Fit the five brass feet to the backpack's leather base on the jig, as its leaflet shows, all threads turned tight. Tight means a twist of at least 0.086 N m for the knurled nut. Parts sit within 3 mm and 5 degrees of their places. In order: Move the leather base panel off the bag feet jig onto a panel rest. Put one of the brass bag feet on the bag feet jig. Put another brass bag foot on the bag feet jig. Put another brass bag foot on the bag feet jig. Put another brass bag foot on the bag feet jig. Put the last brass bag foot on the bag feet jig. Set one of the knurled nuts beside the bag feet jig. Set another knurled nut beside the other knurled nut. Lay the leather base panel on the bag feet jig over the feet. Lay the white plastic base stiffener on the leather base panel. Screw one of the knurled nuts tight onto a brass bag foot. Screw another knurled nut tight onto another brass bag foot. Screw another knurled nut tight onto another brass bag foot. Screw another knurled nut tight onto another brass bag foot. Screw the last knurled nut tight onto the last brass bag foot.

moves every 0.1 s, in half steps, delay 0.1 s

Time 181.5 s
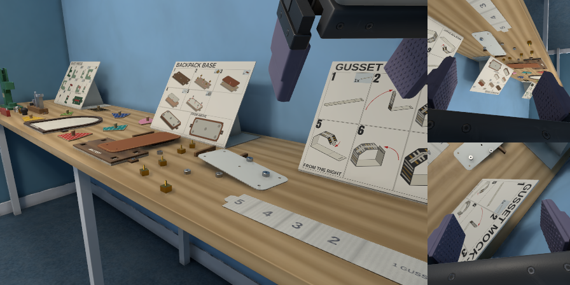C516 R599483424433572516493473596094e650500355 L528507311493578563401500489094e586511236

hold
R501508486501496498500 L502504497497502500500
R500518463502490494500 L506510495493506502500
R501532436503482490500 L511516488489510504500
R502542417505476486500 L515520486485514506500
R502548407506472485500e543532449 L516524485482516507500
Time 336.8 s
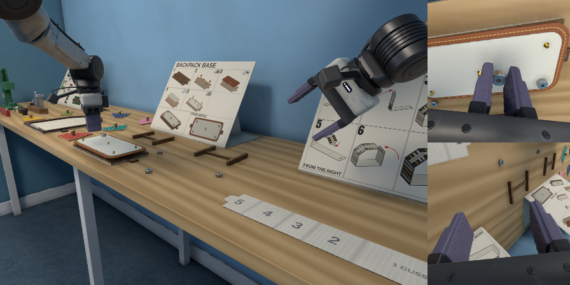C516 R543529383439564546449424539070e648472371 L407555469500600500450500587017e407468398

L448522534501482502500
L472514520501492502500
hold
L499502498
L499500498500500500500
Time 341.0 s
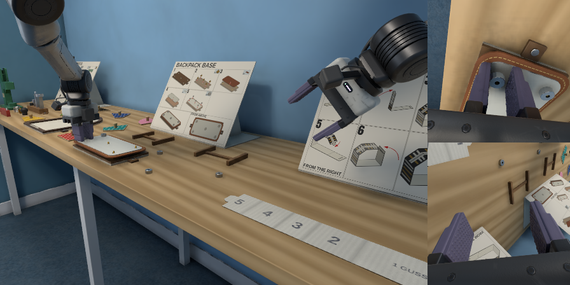C516 R543529382439565546449424539070e648472371 L394564479500600499554501584022e409468416

L524502462
L562502453
L558502472
L528502507
L475500541
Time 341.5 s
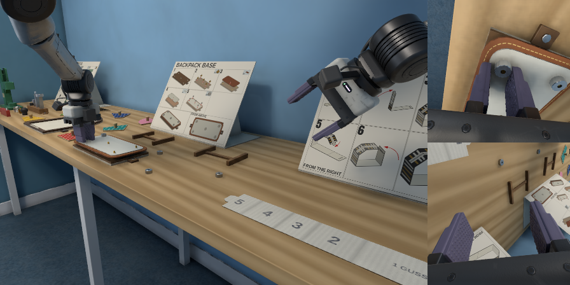C516 R543529383439565546449424539070e648472371 L400564473500600500554500584021e407467409

L438498550
L441498530
L474498497
L524502462
L561502451
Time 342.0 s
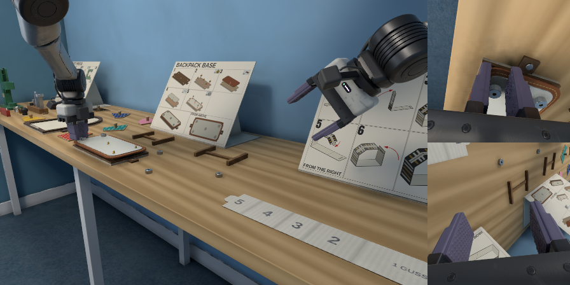C516 R543529383439564547449424539070e648472371 L391564479500600500554500584021e408468416

L556502473
L528502507
L475500541
L438498550
L443498530
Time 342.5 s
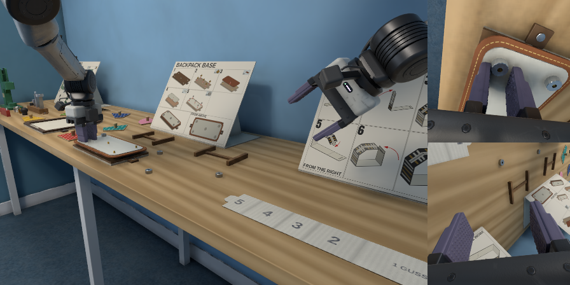C516 R543529382439565546449424539070e648472371 L398564476500600499554501584022e408469412

L472500498
L507502472
L529500468
L527502478
hold
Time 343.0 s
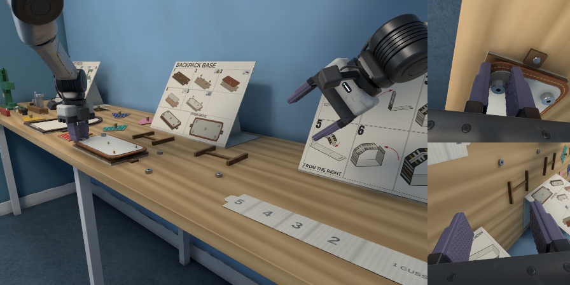C516 R543529383439564547449424539070e648472371 L394564477500600500554500584022e408468413

hold
hold
L515500484e490492489
L531500476
L531502490
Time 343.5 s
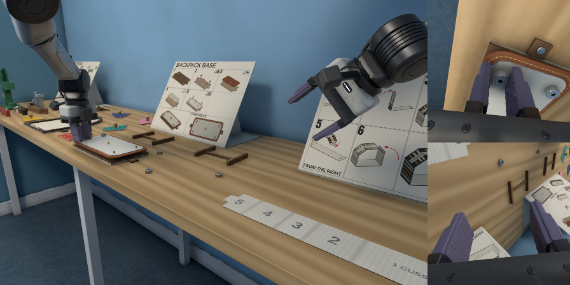C516 R543529383439564547449424539070e648472371 L396564475500600500554500584022e406467411

L516504515
L475500541
L439498549
L443498530
L476498496
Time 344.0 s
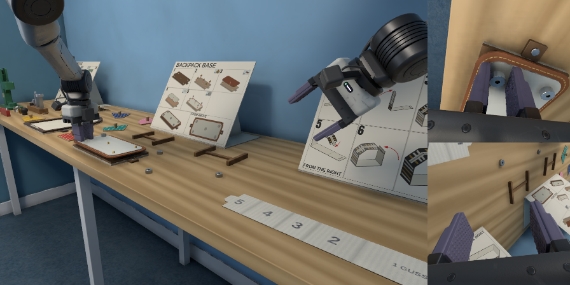C516 R543529382439565546449424539070e648472371 L394564479500600499554501584022e409468416

L524500462
L562500453
L556502473
L526504508
L475500541
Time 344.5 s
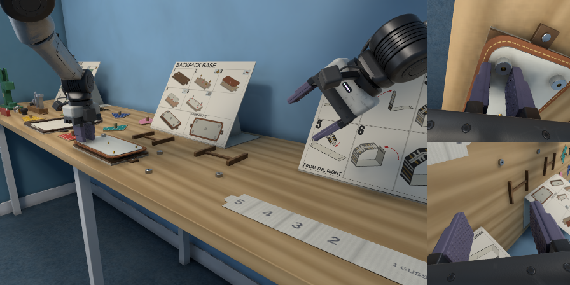C516 R543529383439565546449424539070e648472371 L400564473500600500554500584021e406467409

L438498550
L444498531
L476498496
L525500464
L561500451
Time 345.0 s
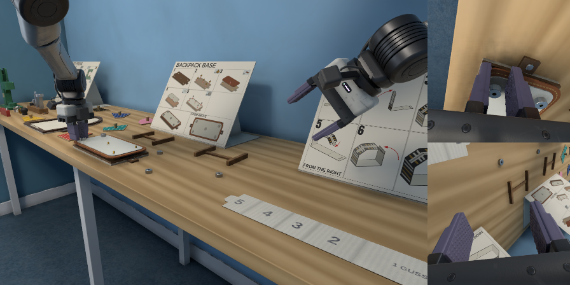C516 R543529383439564547449424539070e648472371 L391564479500600500554500584021e408468416

L558502472
L526502508
L475500541
L438500550
L442496532
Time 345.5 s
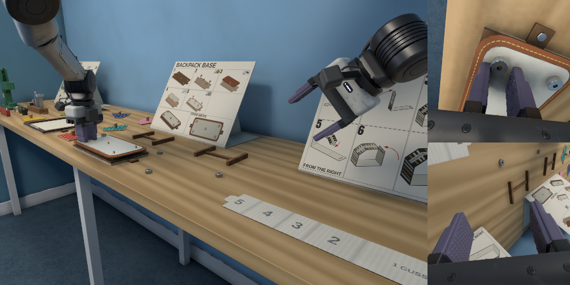C516 R543529382439565546449424539070e648472371 L398564476500600499554501584022e408469412

L474496497
L525500464
L562502450e481488447
L558504472e491494471
L526504508
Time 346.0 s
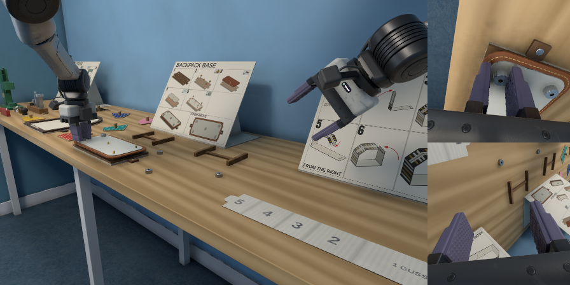C516 R543529383439565546449424539070e648472371 L397564475500600500554500584022e406467410

L474500539
L437498548
L445496533
L475496499
L523500465
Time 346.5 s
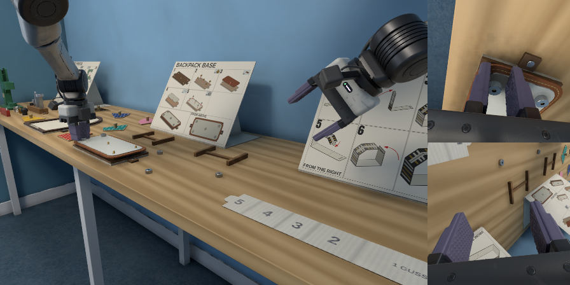C516 R543529383439564547449424539070e648472371 L392564480500600499554501584021e409468417

L561502451
L558504472
L529504504
L476500538
L438498550
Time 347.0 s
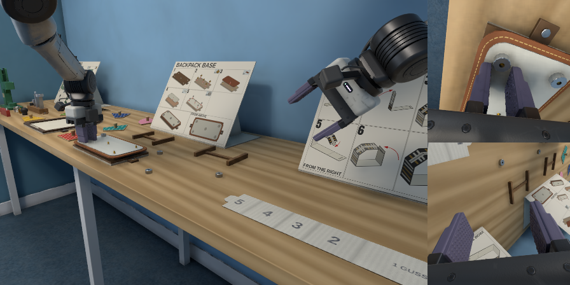C516 R543529382439565546449424539070e648472371 L401564474500600500554501584022e407468410

L429496541
L495496509500500500500
hold
hold
hold
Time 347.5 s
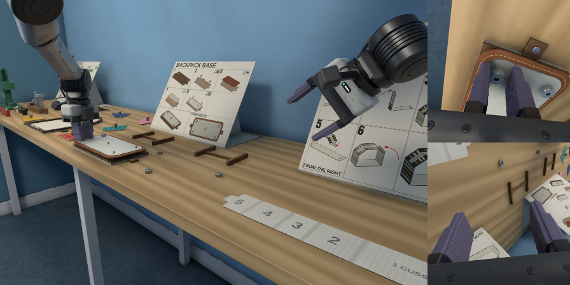C516 R543529383439564546449424539070e648472371 L396564477501600498554501584022e408468414

hold
L500500504504502500505
L497500504507502501500
hold
R500500500
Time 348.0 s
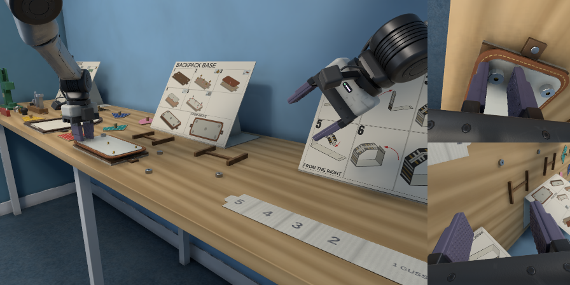C516 R543529383439565546449424539070e648472371 L396564477500600501555499584027e408468413

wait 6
L499500498
hold
hold
hold
L500500500500500500494
hold
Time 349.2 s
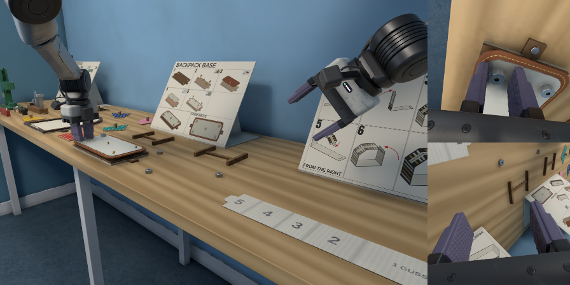C516 R543529383439565546449424539070e648472371 L396564477500600501555499584027e407468413

hold
hold
hold
hold
L516500483
L530500470
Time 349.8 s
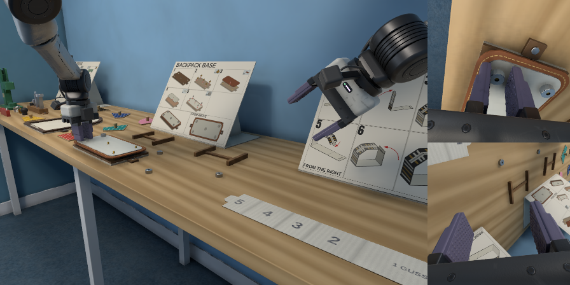C516 R543529383439564546449424539070e648472371 L396564477500600501555499584021e407468413

L530502483
L514502515
L472500544
L436498551
L428494544
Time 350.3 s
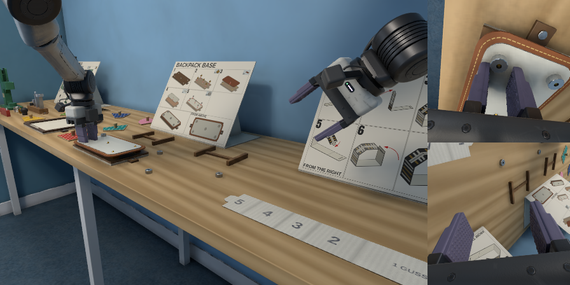C516 R544529381439565546449424540070e648472371 L400564475503600498554500584024e408468412

L447496519
L504502480
L535504467501500502479
L529500486
L512500503
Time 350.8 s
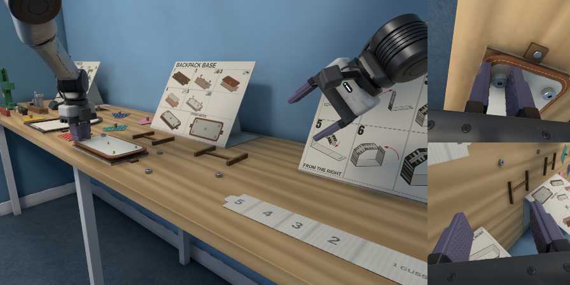C516 R543529383439565546449424539070e648472371 L395564476500600501555499584021e407468413

L504500509
hold
hold
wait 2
L504500505499546498500
L504500505499592498500
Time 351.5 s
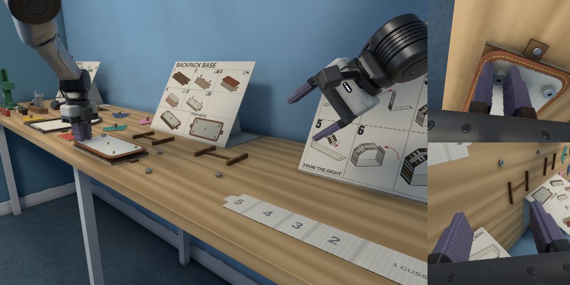C516 R543529383439565546449424539070e648472371 L396564477500600501554500584016e408468412

L501500502500492500500
hold
hold
hold
hold
